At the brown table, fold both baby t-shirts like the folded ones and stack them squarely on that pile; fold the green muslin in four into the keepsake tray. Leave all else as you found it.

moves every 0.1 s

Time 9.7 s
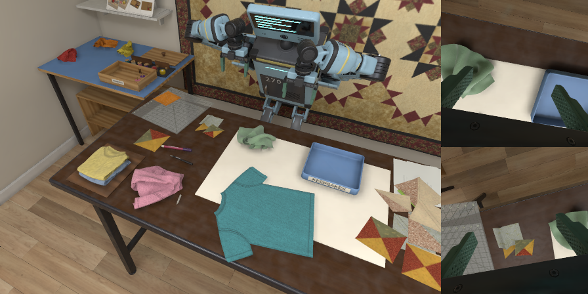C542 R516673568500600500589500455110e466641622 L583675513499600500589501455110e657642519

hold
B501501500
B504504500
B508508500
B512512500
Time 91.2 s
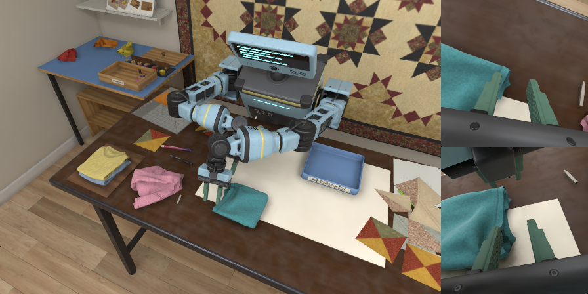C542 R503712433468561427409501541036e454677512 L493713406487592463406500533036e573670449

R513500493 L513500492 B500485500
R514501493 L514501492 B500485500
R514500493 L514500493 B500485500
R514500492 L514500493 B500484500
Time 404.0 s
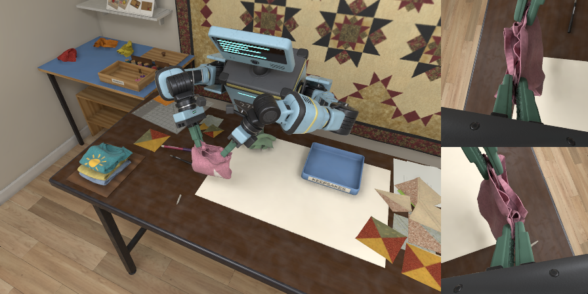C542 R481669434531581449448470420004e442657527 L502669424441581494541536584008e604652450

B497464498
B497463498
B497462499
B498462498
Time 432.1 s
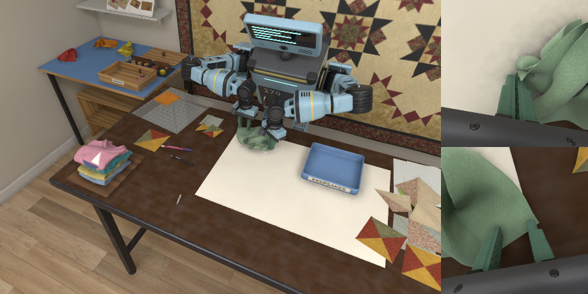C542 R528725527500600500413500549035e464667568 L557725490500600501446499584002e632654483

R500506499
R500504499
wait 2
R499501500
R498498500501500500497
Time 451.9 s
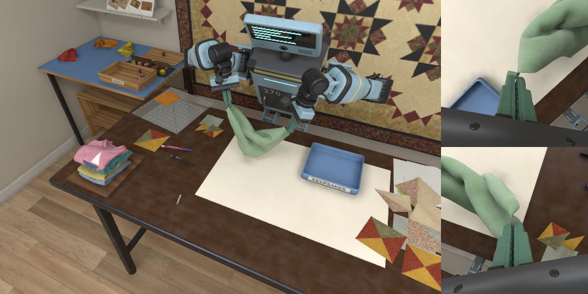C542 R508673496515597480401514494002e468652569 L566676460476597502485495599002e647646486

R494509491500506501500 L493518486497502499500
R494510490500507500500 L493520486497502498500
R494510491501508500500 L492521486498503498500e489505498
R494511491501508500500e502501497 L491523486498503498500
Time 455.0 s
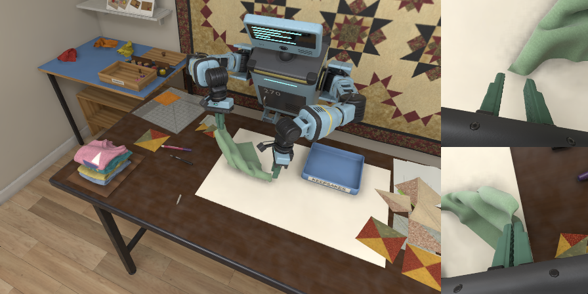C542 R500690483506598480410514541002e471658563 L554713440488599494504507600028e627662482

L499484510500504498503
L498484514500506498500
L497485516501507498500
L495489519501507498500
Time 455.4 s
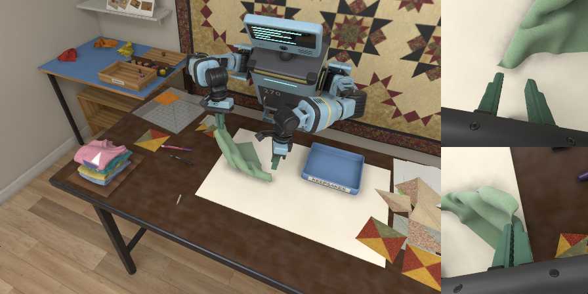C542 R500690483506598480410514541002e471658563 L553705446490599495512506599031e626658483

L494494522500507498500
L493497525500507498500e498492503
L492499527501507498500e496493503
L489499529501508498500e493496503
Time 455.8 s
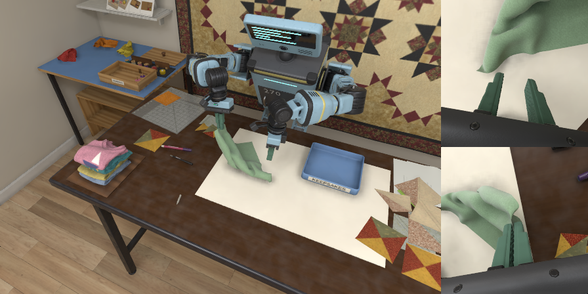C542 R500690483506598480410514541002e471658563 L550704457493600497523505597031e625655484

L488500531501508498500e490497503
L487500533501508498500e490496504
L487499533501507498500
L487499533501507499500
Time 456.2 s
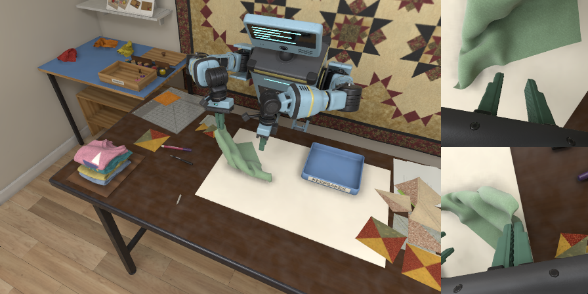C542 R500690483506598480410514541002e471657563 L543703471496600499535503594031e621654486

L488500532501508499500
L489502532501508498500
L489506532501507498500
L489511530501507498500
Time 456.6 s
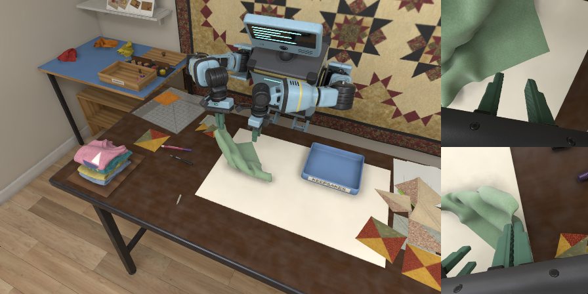C542 R500690483506598480410514541002e471657563 L538705485498600500545501589031e615653488

L490515527501507498500
L493517522501506499500
L495518517501505500500
L496519512500504500500
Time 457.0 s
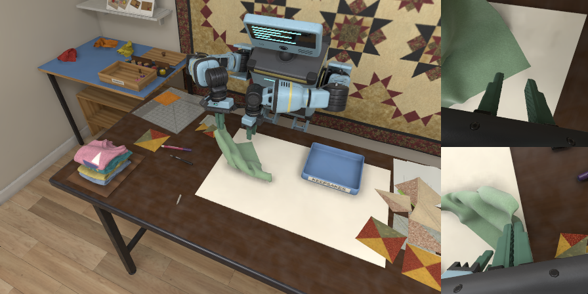C542 R500690483506598480410514541002e471657563 L534712495500600501554499584031e610656488

L497520508500503500500
L498520505e498507499
L500518502500501500500e499505499
L500511501
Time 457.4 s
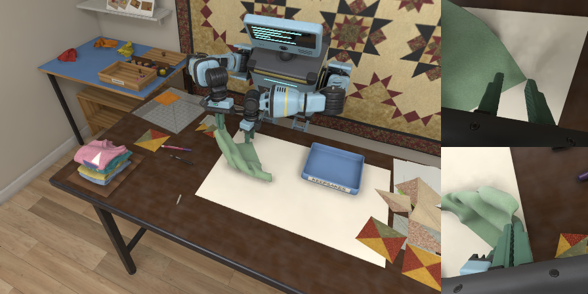C542 R500690483506598480410514541002e471658563 L533721497501600501556499583031e608659488

hold
hold
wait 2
R498501501 L500503498
R496501502 L499506497
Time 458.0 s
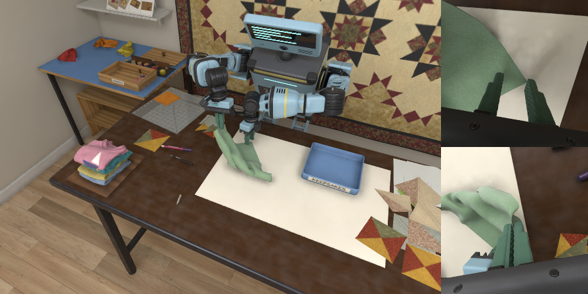C542 R500690483506598480410514541002e471658563 L533722497500600501556499583031e608660488

R495502502 L499507497
R495502503 L500506498
R496502502 L501506499
R497501501 L501505500
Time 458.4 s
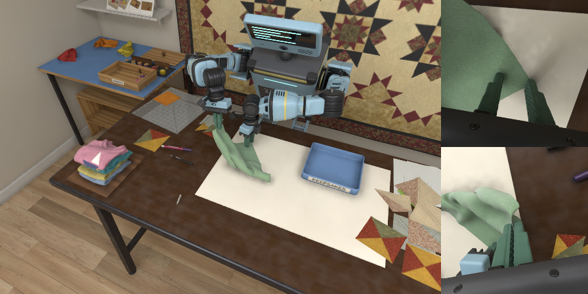C542 R498691484506598480410514541002e469658565 L533725496500600501556499583031e608662488

L500503500
L500503500501500500497
L500503500501500500496
hold
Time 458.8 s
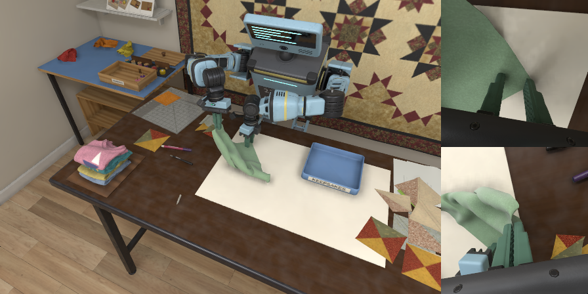C542 R497691484506598480410514541002e469658565 L533725496500600501556499583027e608662487

L501503500500500500503
hold
hold
hold
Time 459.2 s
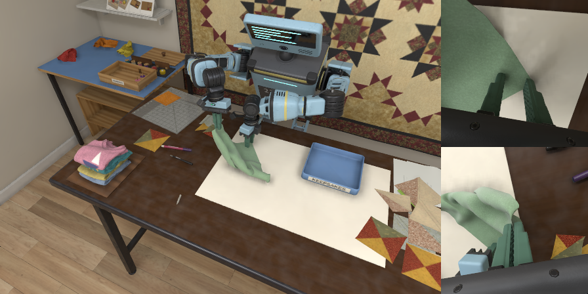C542 R497691484506598480410514541002e469658565 L533725496499600501556500583027e609662487

hold
L500503500501500499497
L500503500501500499494
hold
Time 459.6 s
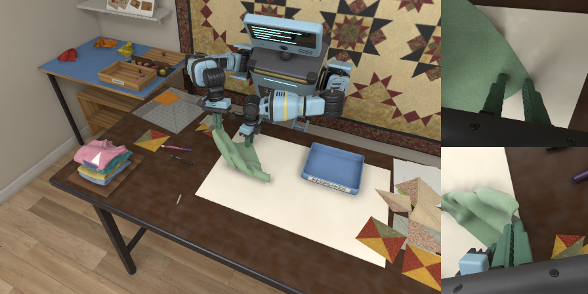C542 R497691484506598480410514541002e469658565 L533725496500600501556499583024e608662487

hold
hold
L501503501500500500497
hold
hold
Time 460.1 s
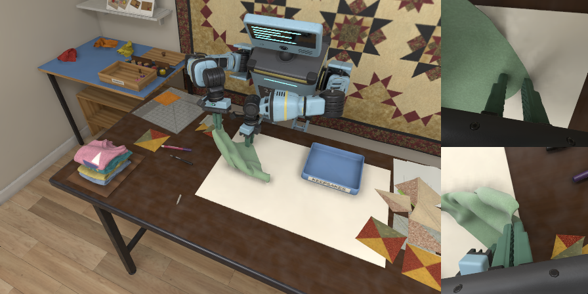C542 R497691484506598480410514541002e469658565 L533725496499600501556500583021e609662487

hold
L500503500501500499497
hold
hold
hold
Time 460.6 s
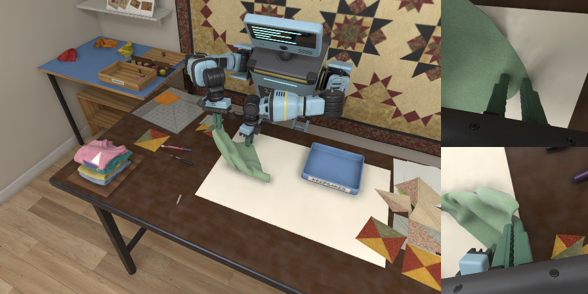C542 R497691484506598480410514541002e469658565 L533725496500600501556499583018e608662487

L501503501500500500497
hold
hold
hold
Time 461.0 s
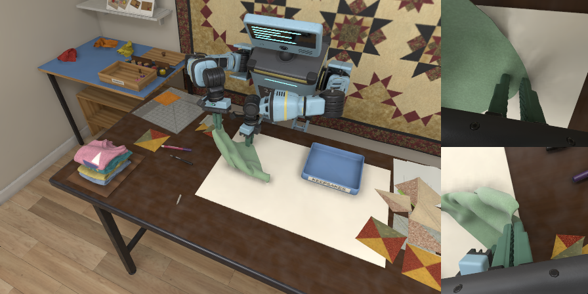C542 R497691484506598480410514541002e469658565 L533725496500600501556500583015e609662487

L500503500501500499497
hold
hold
hold
L500503500500500500494
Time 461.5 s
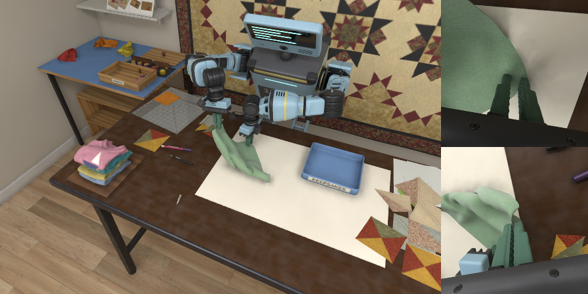C542 R497691484506598480410514541002e469658565 L533725496500600501556499583013e608662487

L500503500500500500494
L501503500501500500495
hold
hold
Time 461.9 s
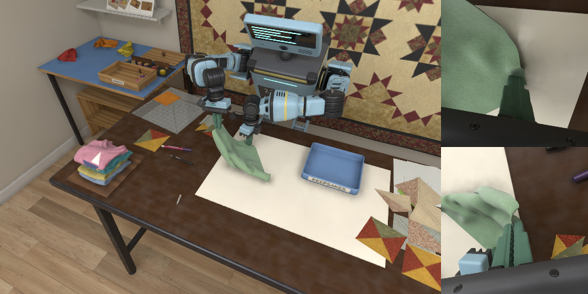C542 R497691484506598480410514541002e469658565 L533725496500600501556499583000e609662487

hold
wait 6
L501498500
L502493499
L503489498
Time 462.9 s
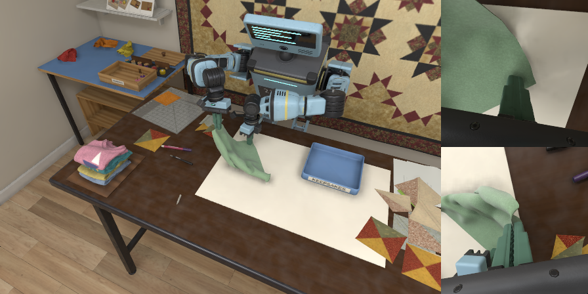C542 R497691484506598480410514541002e469658565 L533723496500600502556499583000e609661487

L504489498
L502493499
hold
L500500500
hold
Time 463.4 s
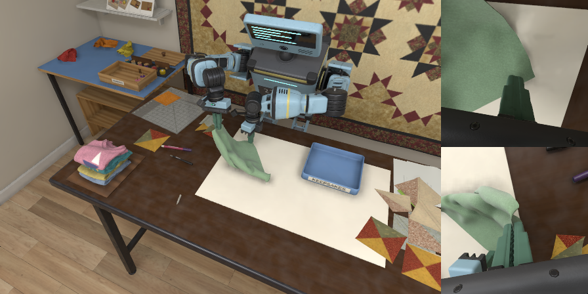C542 R497691484506598480410514541002e469658565 L534721496500600502556499583000e610660487

L500500500500501500510
R499500500 L499499501500504500509
L499498502500508500512
R498501501 L498497502500511500500
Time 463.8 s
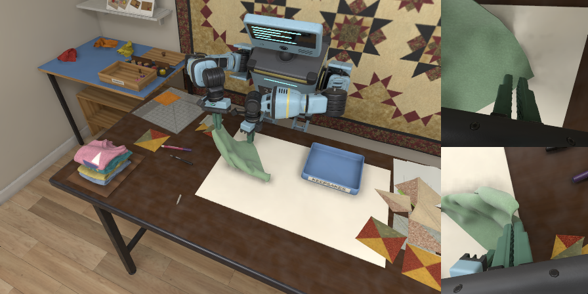C542 R497691484506598480410514541002e469658565 L534720496500600502561499579012e610660487

R498501501 L498497503500512500514
R497500500 L498497503500514500500
R497500500 L497498503500515500505
R497500501 L497499503500516501500
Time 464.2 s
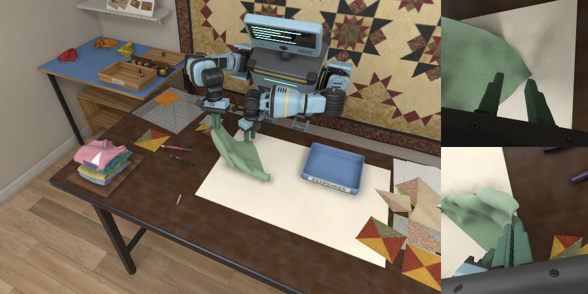C542 R496691484506598480410514541002e469658565 L533719497500600502576499564031e609661488

R497500501 L497500503500517501500
R497500500 L498500502500517500500
R497500500 L498501502500516500504
R497500500 L497503502500515500500e497499502
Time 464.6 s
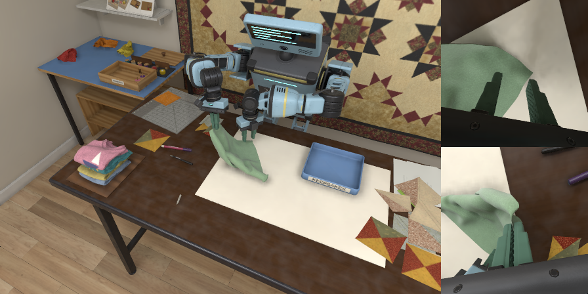C542 R495691484506598480410514541002e468659566 L532719498500600502590499543035e607662488

R497500501 L497505502500515500500
L497504502500515501500
R498499500 L498505502500513501500
R498500500 L499505501500511500500
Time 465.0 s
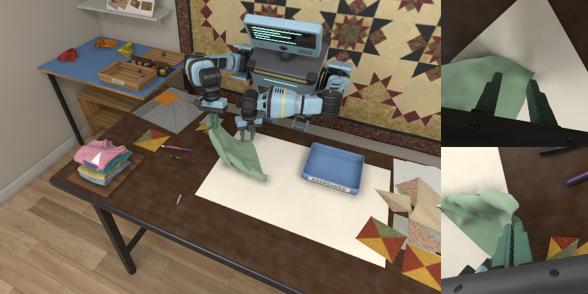C542 R494691485506598480410514541002e468659566 L530721499500600501598500522035e606663488

R498500500 L499504501500509500500
L499502501500505500500
hold
hold
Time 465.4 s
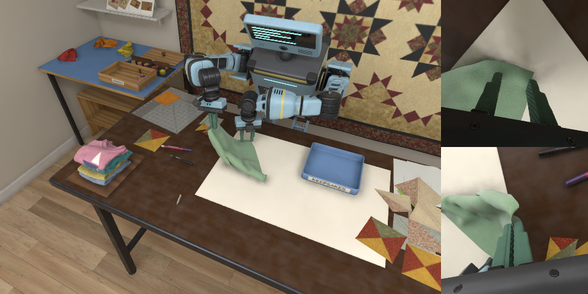C542 R493691485506598480410514541002e468659566 L530722499500600501599500513035e606664488

L500500500500500500500
hold
L498503501
L497505502
L497506502
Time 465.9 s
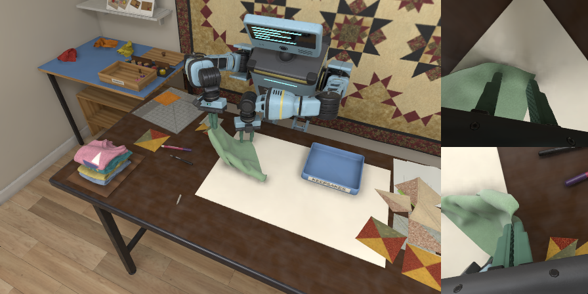C542 R493691485506598480410514541002e468659566 L529723500500600501599500513035e605664488

L498505502
L499505501
L500505501
L500503500
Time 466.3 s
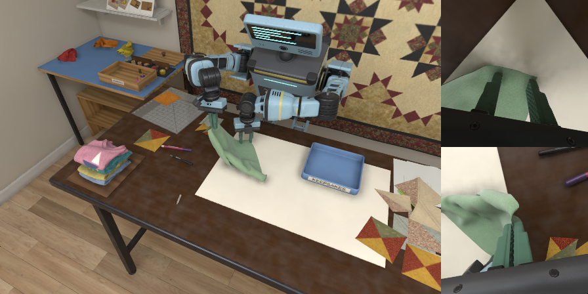C542 R493691485506598480410514541002e468659566 L529725500500600501599500513035e604665488

L500503500
hold
hold
L500503500500500500497
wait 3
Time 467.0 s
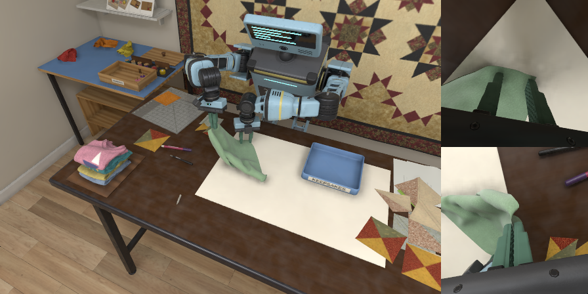C542 R493691485506598480410514541002e468659566 L529725500500600501599500513032e604665488

L500503500501500500497
hold
hold
hold
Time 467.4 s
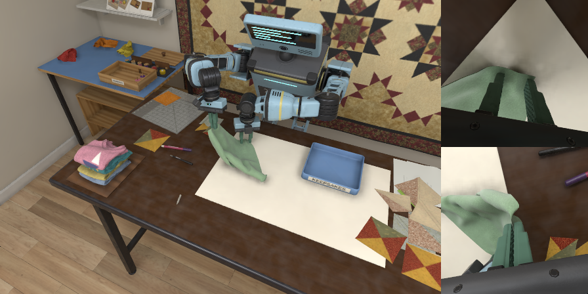C542 R493691485506598480410514541002e468659566 L529725500500600501599500513029e605666488

L500503500500500499497
hold
hold
L501503500
L501503500500500500497
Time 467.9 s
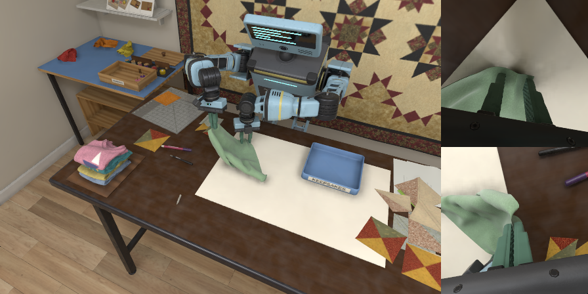C542 R493691485506598480410514541002e468659566 L529725500500600501599500513026e604665488

hold
hold
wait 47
L500503500501500500496
hold
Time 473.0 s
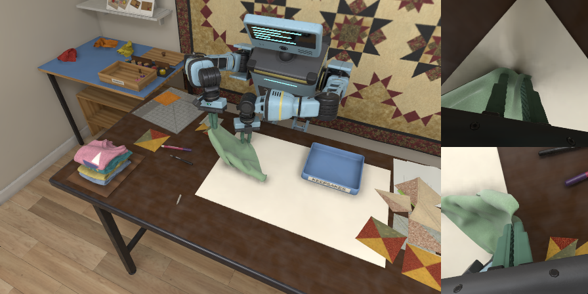C542 R493691485506598480410514541002e468659566 L529725500500600502599500514020e605666488

hold
hold
L500503500500500499497
hold
hold
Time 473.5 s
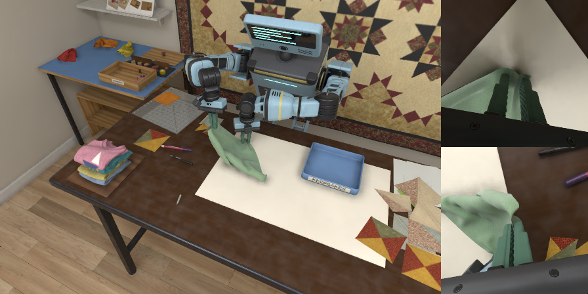C542 R493691485506598480410514541002e468659566 L529725500500600501599500514017e604666489

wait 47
L501503500500500500496
hold
hold
hold
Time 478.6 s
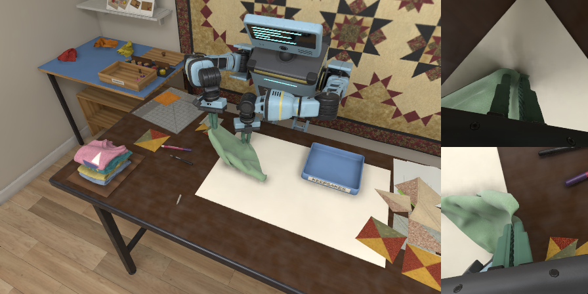C542 R493691485506598480410514541002e468659566 L529725500500600501599500514013e604665488

L500503500500501500494
L500503500500501500494
L500503500501500499495
hold
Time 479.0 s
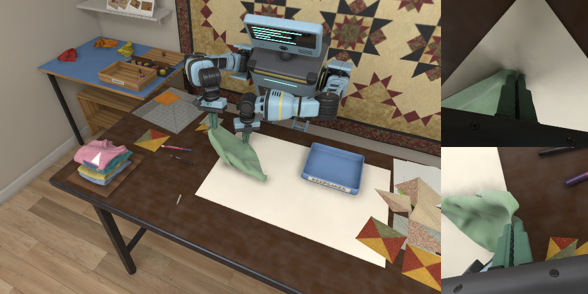C542 R493691485506598480410514541002e468659566 L529725500500600502599500513002e604666488

L500503500500500500500
hold
hold
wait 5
R500499500503501500500 L503498499500501501500
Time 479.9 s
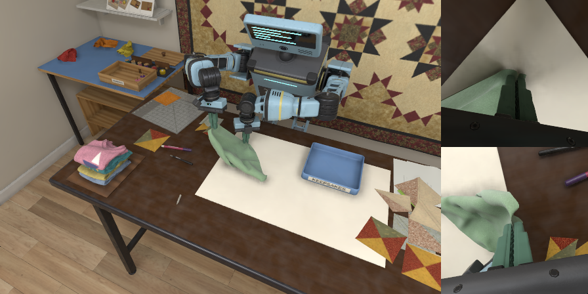C542 R493691485506598480410514541002e468659566 L529725500500600501599500513002e604666488

R500498500506501499500 L506494498500502502500
R501496500508501499500 L508489496499503503500
R502495501509501499500 L508486496499503503500
R502495501508502498500 L509485496499503503500
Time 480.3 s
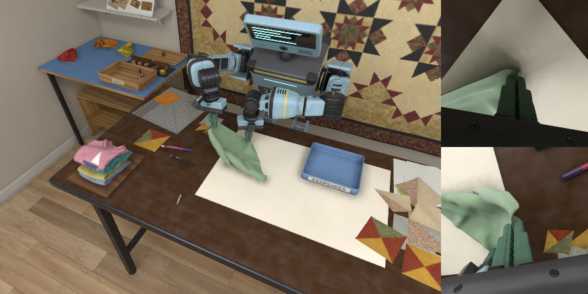C542 R493689485507599491411510544002e473657561 L532721499496600500599504509002e609663487

R502495502508502498500 L509485495499504503500
R502494502507502499500 L510484494499504503500
R504492502505502499500 L510483494500504503500
R504491503503503499500 L511482494500504503500
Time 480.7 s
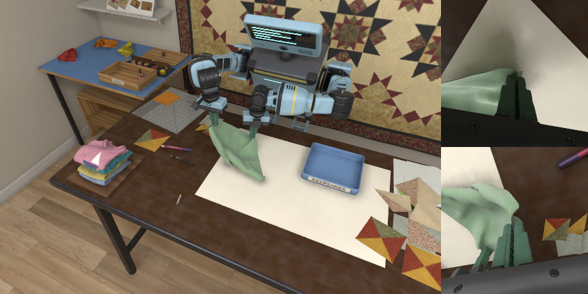C542 R495687486509600501413508548002e478655558 L536714497491600499600509503002e617661485

R504490503502503498500e504491502 L511481493500504502500
R507489504500503497500e501487505 L511481493500505502500
R509487505499504497500 L512480492500505503500
R511486506499505496500 L513480491500505503500
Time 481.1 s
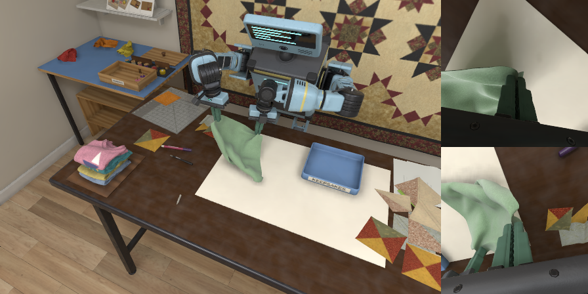C542 R497682488513599501416511553002e479651559 L541705494487599500599513496002e624658483

R512485506499504495500 L513480490501506502500
R512485506498504495500 L512479489501506502500
R513485507498503496500 L512479489500505503500e517492500
R512486507499502497500 L513478490500505503500
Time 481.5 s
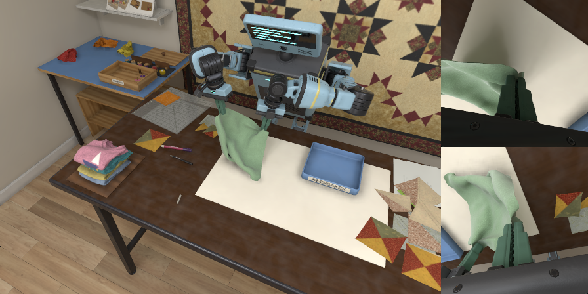C542 R503675490520598498420518557002e477649562 L547696489483598502598517488002e632655483

R513487507499502497500 L513477491500506503500
R513487507499502497500 L513478491501505502500
R512487507498501498500 L513478491501505502500
R513487507498501498500 L512477492500505503500
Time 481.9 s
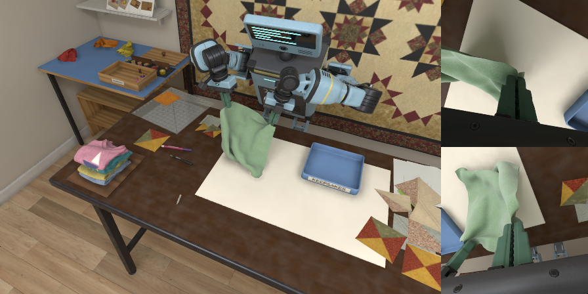C542 R508669494524597495422522559002e476647564 L553686486479598504596521480002e638654483

R513487507498501498500 L513476493501505502500
R513487507498501498500 L513477494501504502500
R512487506498501498500 L512477494501504502500
R512488506498502499500 L512477495502504502500
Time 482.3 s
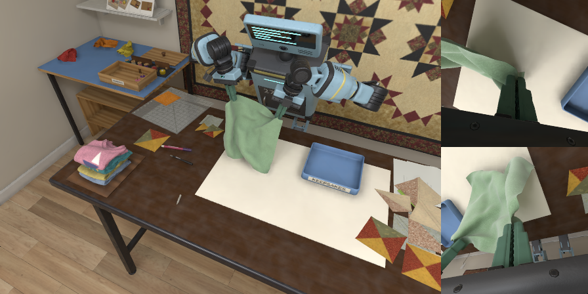C542 R514663497526596492424526559002e476644566 L559675483476597507593525474002e643652484

R511488506499502499500 L511477495502504502500e507492503
R511487506499502498500 L511478495501504501500e506491504
R511487506 L510478496501504502500e504493503
R509488506499502499500 L509479497501504502500e503495502
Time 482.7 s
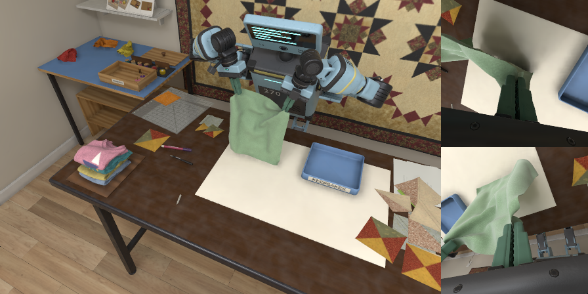C542 R519658500528595489426528561002e476642567 L564665481473596510590529469002e645648485

R509487505499503499500 L509479497501504501500e502493503
R508487505499503498500 L508480497501504501500
R508489505500503498500 L507481498501504502500
R507489504500503499500 L507482500501504502500
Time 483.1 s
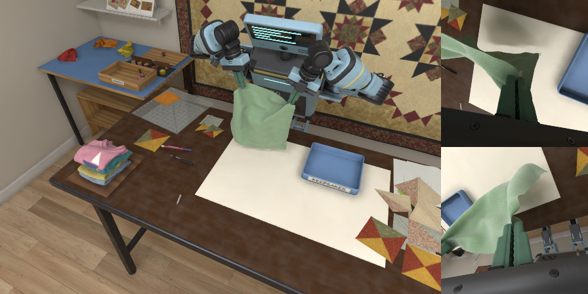C542 R522652502530595487430531564002e477639569 L567656480471595514588532464002e646646487

R507489504500503499500 L507483500501504501500
R506490504500503499500 L507484500500504501500
R505491504499502499500 L505485500500503501500
R505491503499502499500 L505486500501503501500
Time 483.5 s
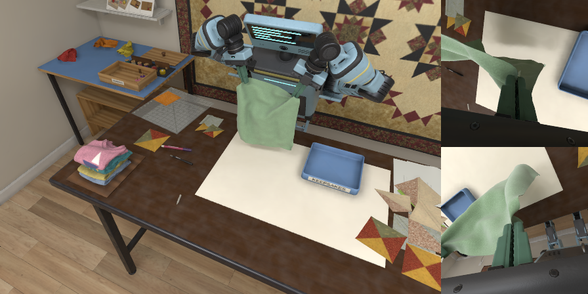C542 R525648504530594485433532567002e478636570 L570649480470594516585534459002e646643488

R504492503500502500500 L504488501501503501500
R503496501 L503494501
R501499500500501500500 L501498500
hold
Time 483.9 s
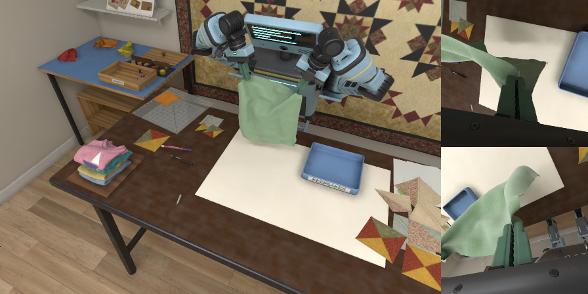C542 R527646504530594485434532568002e479635570 L572645481470594517583535457002e645642488

hold
hold
hold
hold
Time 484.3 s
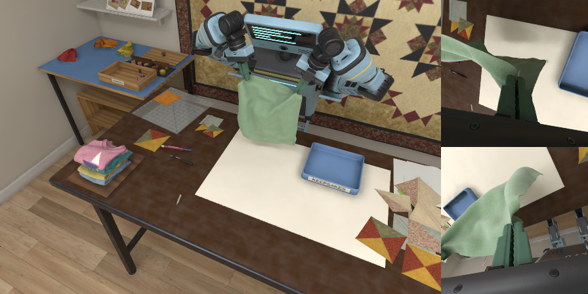C542 R526646504530594484435532568002e479635570 L572645480470594517584535457002e645642488

hold
hold
hold
hold
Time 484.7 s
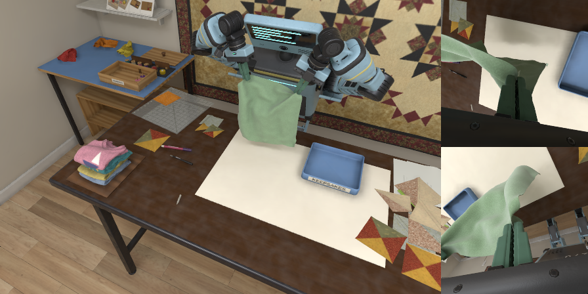C542 R526646504530594484435532568002e479635570 L572645481470594517584535457002e645642488

hold
hold
hold
hold
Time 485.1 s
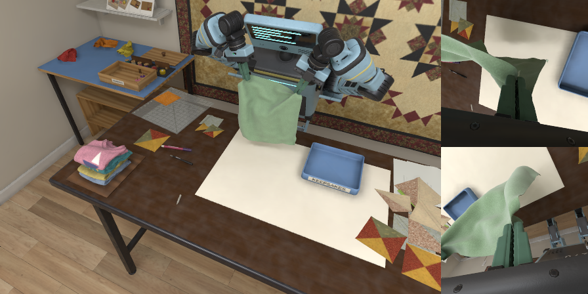C542 R526646504530594484435532568002e479635570 L572645480470594517584535457002e645642488

hold
hold
hold
hold
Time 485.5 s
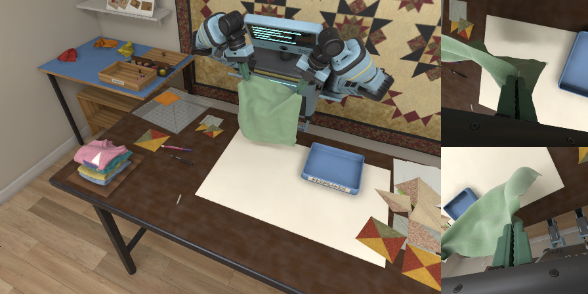C542 R526646504530594484435532568002e479635570 L572645480470594517584535457002e645642488

hold
hold
hold
hold
